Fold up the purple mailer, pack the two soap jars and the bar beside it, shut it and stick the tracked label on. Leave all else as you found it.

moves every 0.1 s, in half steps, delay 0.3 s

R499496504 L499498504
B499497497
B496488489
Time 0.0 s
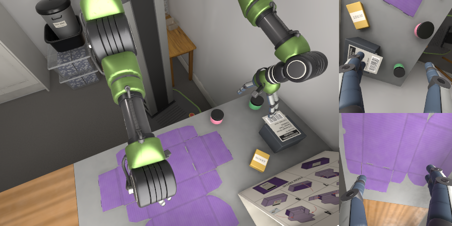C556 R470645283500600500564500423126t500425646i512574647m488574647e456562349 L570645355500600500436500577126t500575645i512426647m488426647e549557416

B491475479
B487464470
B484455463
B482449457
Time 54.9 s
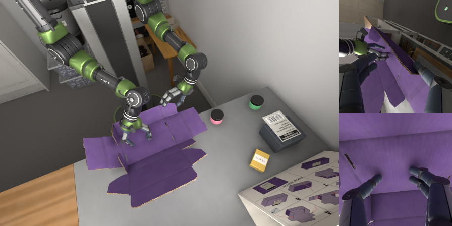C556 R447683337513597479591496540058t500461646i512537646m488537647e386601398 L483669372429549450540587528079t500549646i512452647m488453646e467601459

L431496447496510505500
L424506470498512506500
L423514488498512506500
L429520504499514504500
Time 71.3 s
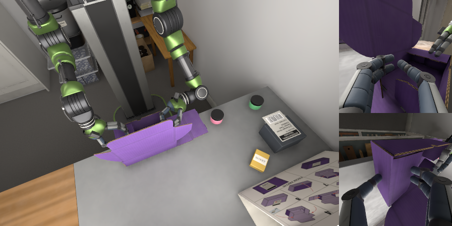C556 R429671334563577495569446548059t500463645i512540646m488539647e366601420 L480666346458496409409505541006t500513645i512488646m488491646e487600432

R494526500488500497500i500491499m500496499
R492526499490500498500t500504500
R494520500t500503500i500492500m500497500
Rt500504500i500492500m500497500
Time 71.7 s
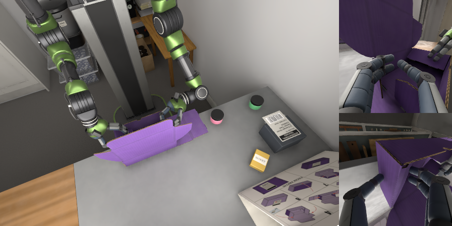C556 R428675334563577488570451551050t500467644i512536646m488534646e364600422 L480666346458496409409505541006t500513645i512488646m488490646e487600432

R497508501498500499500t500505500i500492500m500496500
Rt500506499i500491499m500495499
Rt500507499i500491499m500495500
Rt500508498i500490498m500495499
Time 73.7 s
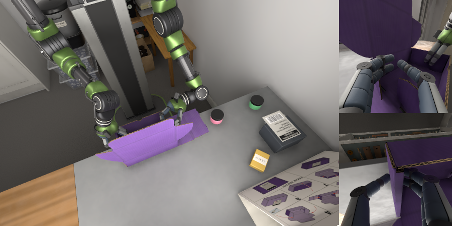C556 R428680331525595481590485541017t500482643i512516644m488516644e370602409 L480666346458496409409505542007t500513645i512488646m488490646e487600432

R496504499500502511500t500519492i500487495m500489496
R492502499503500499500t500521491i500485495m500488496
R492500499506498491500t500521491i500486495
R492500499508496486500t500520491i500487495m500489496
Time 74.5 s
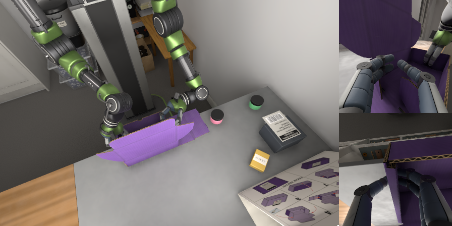C556 R427681331511598482593497538004t500490641i512511644m488511643e376602403 L480666346458496409409505542007t500513645i512488646m488489646e487600432

R488498497520490450500t500510496i500488495m500490496
R488498497522488444500t500512494i500486493m500487494
R488498497520488450500t500514493i500483492m500484492
R491498496512492466500t500513494
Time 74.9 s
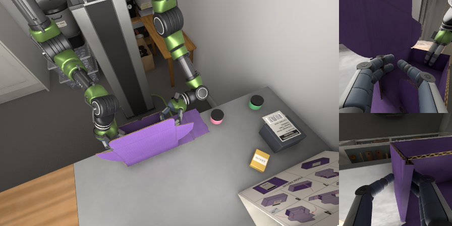C556 R427681331529595490589477540004t500491642i512512645m488512645e373602406 L480666346458496409409505542007t500513645i512488646m488489646e487600432

R494496498t500509496i500484492m500485493
Rt500507498i500486494m500487494
Rt500510497i500484493m500486493
Rt500513495i500482492m500484492
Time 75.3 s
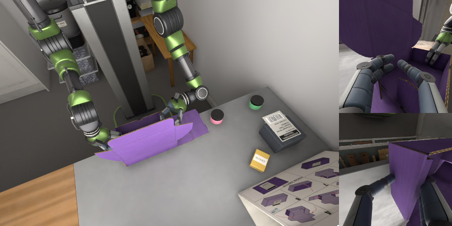C556 R426680330552586501578452541004t500491641i512512646m488513645e371602410 L480666346458496409409505542007t500513645i512488646m488489646e487600432

hold
Ri500482491m500484491
R497500501503498493500t500509497i500485493m500486493
R497506501506496485500t500507498i500487494m500488494
R496510500507496483500t500505499i500488494m500489494
R496516500t500504500i500489495m500490495
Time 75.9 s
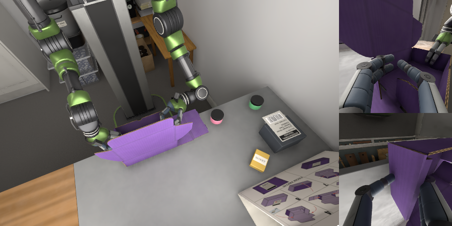C556 R426680330552585501577452541004t500491642i512512646m488512645e371602410 L480666346458496409409505541007t500513645i512488646m488489646e487600432

R497520501504498491500t500503500i500489496
R497524501t500501501i500489496m500490495
R497528501t500505498i500490497m500494497 Lm500499500
R499528502
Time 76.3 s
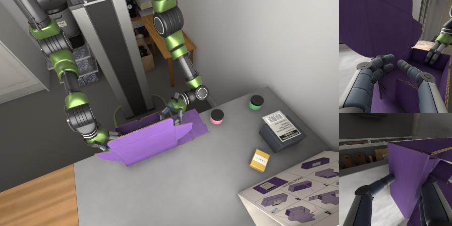C556 R425681330556583503575448541005t500491641i512514645m488513645e371602410 L480666346458496409409505541007t500513645i512488646m488489646e487600432

R499528504
R499526504t500503500
hold
hold
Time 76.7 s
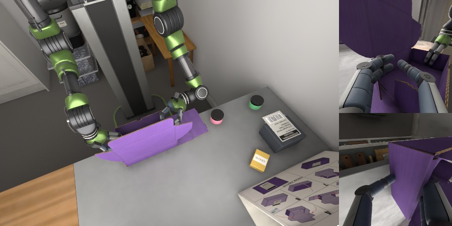C556 R425682330556583503575447541006t500493640i512517645m488515645e371602409 L480666347458496409409505541007t500513645i512488646m488488646e487600432

R499528504
R499532504
hold
hold
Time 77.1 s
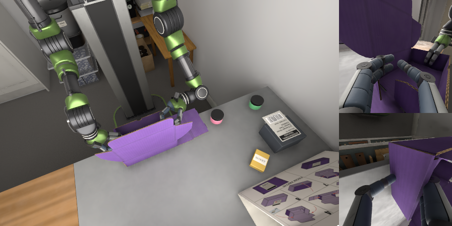C556 R425682330556583503575447541006t500493639i512518645m488515645e371602409 L480666347458496409409505541007t500513645i512488646m488488646e487600432

hold
R502506501500496494500 L499498497
R506484496498498495500t500501501i500489498m500494498 L499492497i500499500
R509476493493498495500t500501500i500497500m500498500 L499482497t500501500m500499500
R513474490491498496500t500501499i500503500m500501500 L501470498t500503500i500496500m500497500
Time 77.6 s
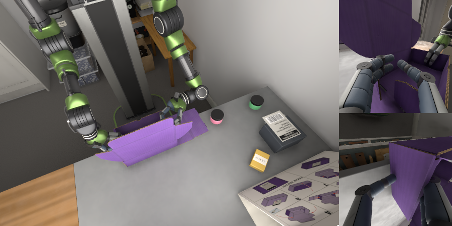C556 R425682330556583503575448541007t500493639i512519645m488516645e371602409 L480666347458496409409505541008t500513645i512488646m488488646e487600432

R512476492488494502500t500501498i500506500m500502499 L508458507t500506500i500494500m500494500
R510480496486488509500t500503498i500502500m500499499 L516454513499500497500t500505500i500496500m500495500
R510486496484484513500t500501499i500502500m500499499 L525464523494502489500t500511500i500489500m500489500
R512490496483482515500t500497500i500505500m500503500 L532476528487508478500t500518500i500482500m500482500
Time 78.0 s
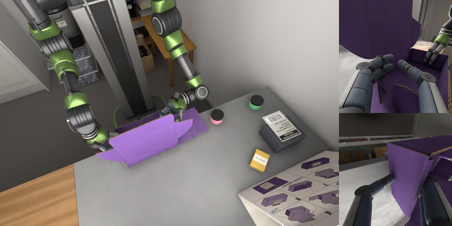C556 R427679328556583501574449543009t500491640i512518645m488517646e371602410 L480663346458496409409505542011t500515645i512486646m488487646e484601437

R511492494483482515500t500484504i500512501m500510501 L539484537481512467500t500524500i500476500m500476500
R511494494481482514500t500484505i500507501m500507501 L542488545478514457500t500523500i500477500m500477500
R511496494481482514500t500483504i500509501m500510501 L545492555474516451500t500515500
R510498497480484513500t500491502i500503501m500505500 L546494562472518446500
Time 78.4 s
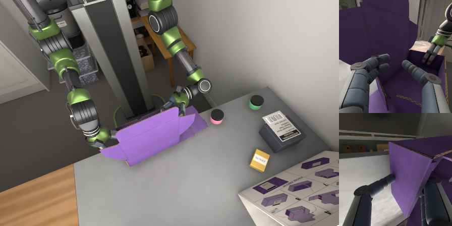C556 R428677327550587498574458554014t500490640i512523645m488519645e370602410 L484658349456495410411514543041t500530645i512472646m488472647e482601441

R510500497480484513500t500490501i500505500m500508500 L545500570470522441500
R508504497480484513500t500494501i500502500m500504500 L543506575469522438500
R508506497480484512500t500492500i500505500m500507500 L537516579468524435500m500499500
R507508499480484512500t500495500i500503500m500504500 L530526581467524433500
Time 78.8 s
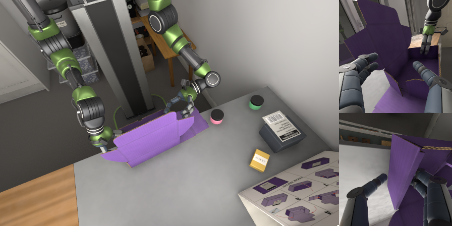C556 R430676326543590494571471564041t500471645i512531646m488529646e370602410 L492656358446496416423544547078t500548645i512454646m488454647e481602443

R507510499479484509500t500494500i500506500m500506500 L521534582467524433500
R507510499479484509500i500504500 L514542579466522435500
R505512498477484508500t500494500i500506500m500506500 L512548572468522435500
R505512498480486507500 L512554561471522439500
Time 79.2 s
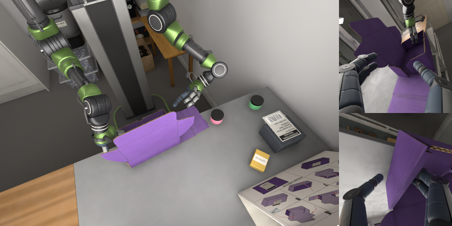C556 R431677325538592488567482572054t500464645i512535646m488535646e370602410 L497658369437501423447573544079t500549645i512453646m488453646e479602446

R503520499485490505500 L514558546474520442500
R502528501 L515560532474518447500
R500528500 L517556517477516454500
R497524501 L514548508481514460500
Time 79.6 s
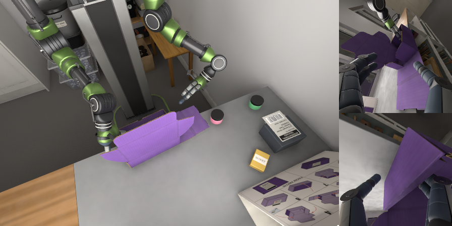C556 R433679324534592479560496580066t500457645i512541646m488541646e368602411 L500667382429513431487594531079t500549645i512453646m488453646e474602449

R497514501 L510532502487508473500
Ri500500501
L502506501
hold
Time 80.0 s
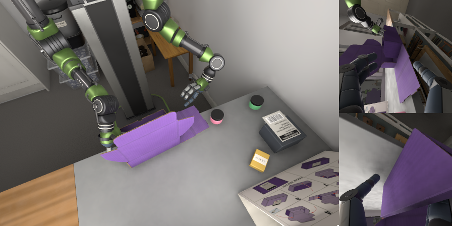C556 R433683324534591478558498581068t500457645i512542646m488542646e369602410 L503676385427521435512597519079t500549645i512453646m488453646e474602449

Ri500501502
hold
L496484505
Ri500501502 L490456515
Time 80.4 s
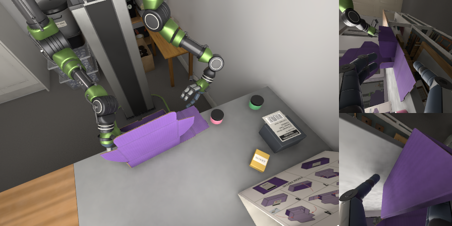C556 R433683324535591479558496581068t500457645i512542645m488542646e369602410 L504678386428524435518597516079t500549645i512453646m488453646e474602449

L491438494497506490500
Ri500501503 L495436448494514478500
L493452387487524462500
L487476340483532450500
